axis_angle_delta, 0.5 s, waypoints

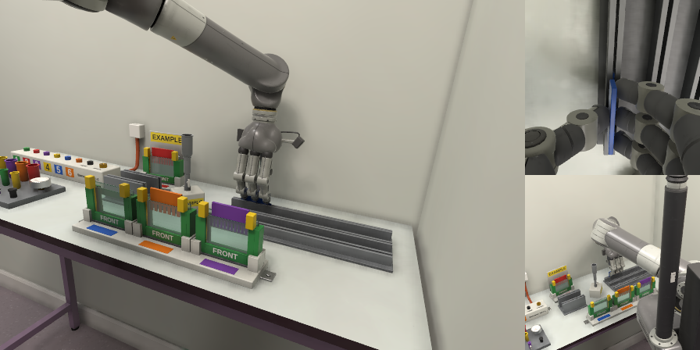R 693 120 58, -8 -2 -100, -95 -29 8, 0, tips 0 -13 175, 30 10 178, 0 10 177, -30 10 178. Camera 120 -325 328, 76 58 -30, 62 -78 7

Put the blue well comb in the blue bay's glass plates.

position: -2.2 0.5 6.6; rotation: 0.03 -0.01 1.00 11.7; gripper: 0.0; thumb: 0.0 1.0 -0.4; index: 0.0 -0.6 -0.2; middle: 0.0 -0.5 -0.2; ring: 0.0 -0.5 -0.2
